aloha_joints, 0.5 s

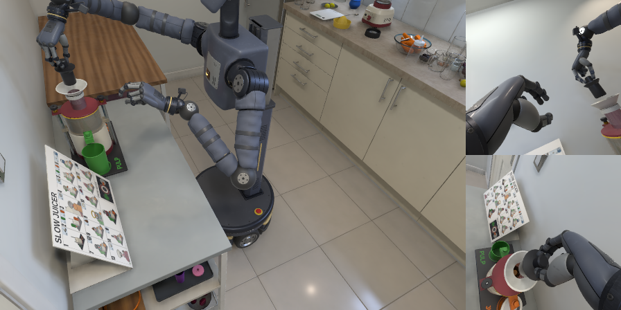R joints 105 31 -75 65 99 -79 -8, 648 -142 1181, 0 0 -100, 70 72 0, 20, tips 15 28 124, 24 63 125, 6 63 125, -10 43 56, -22 42 51. L joints 19 35 -36 143 149 43 -115, 482 77 1123, 87 -41 -27, -28 3 -96, 24, tips 15 -27 124, 23 -67 125, 6 -66 125, -10 -40 66, -21 -39 60. Torso joints 658. Base. Camera 560 1033 1718, -34 -63 -69, -90 44 4
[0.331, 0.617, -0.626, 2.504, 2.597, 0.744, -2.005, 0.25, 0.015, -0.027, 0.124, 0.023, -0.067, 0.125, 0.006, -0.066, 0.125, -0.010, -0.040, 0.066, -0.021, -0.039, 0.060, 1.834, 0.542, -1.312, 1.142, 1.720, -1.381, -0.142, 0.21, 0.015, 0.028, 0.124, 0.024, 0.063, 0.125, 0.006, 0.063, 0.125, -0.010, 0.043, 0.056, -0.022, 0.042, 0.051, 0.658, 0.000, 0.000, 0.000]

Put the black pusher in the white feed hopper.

[0.331, 0.618, -0.625, 2.504, 2.597, 0.743, -2.004, 0.25, 0.015, -0.027, 0.124, 0.023, -0.067, 0.125, 0.007, -0.066, 0.125, -0.010, -0.040, 0.066, -0.021, -0.039, 0.060, 1.768, 0.582, -1.311, 1.215, 1.693, -1.325, -0.128, 0.05, 0.018, 0.049, 0.117, 0.022, 0.052, 0.122, 0.006, 0.055, 0.122, -0.010, 0.043, 0.056, -0.021, 0.041, 0.051, 0.658, 0.000, 0.000, 0.000]
